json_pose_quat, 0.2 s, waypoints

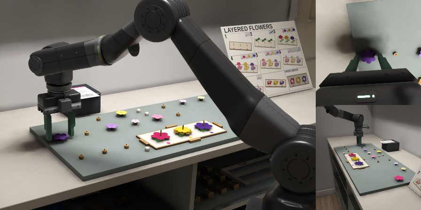R 718 -164 38, 0 0 -100, -62 -78 0, 57. Base. Camera 119 992 597, 25 -91 -34, -96 -28 5
{"arm": {"position": [0.718, -0.164, 0.038], "rotation": [0.001, -0.944, 0.329, 0.003], "gripper": 0.057}, "base": [0.000, 0.000, 0.000]}

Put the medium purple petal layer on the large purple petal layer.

{"arm": {"rotation": [0.002, -0.944, 0.329, 0.002], "gripper": 0.041}}
